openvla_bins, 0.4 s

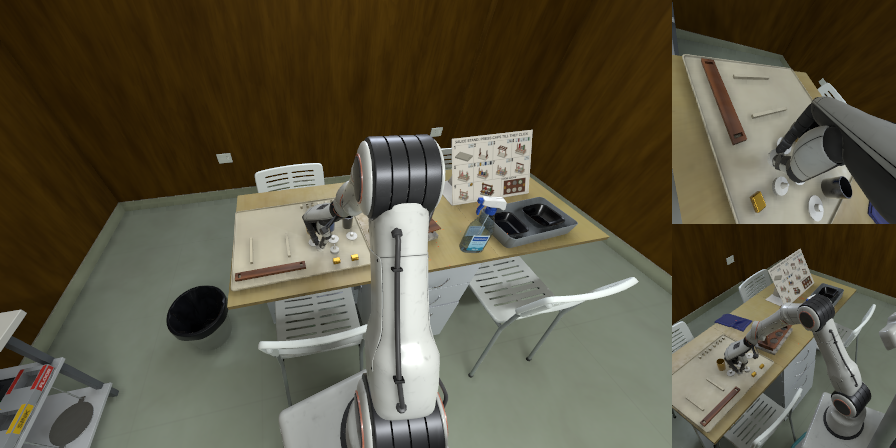R -64 66 976, 0 73 68, -76 -44 48, 0, tips 21 50 176, 24 73 178, 9 62 98, -13 57 87, -30 56 78. Base. Head -24 43. Camera 794, 0 -73 -69

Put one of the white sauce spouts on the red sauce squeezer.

180 77 133 120 134 121 0 128 128 128 128 128 128 128 128 124 127 129 124 127 129 126 128 128 128 128 128
